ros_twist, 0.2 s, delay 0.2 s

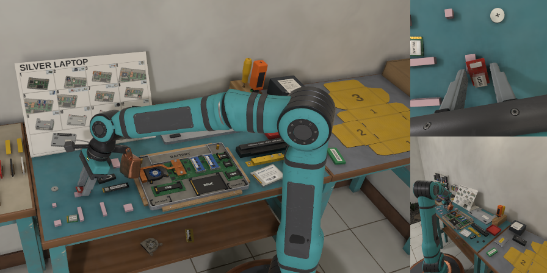R 522 484 19, 1 38 -93, 100 -1 0, 35. Camera -431 733 994, 65 -45 -62, -50 -86 11

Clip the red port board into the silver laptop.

twist: {linear: {x: -0.001, y: 0.000, z: 0.008}, angular: {x: 0.00, y: 0.00, z: 0.00}}
gripper: {position: 0.010}
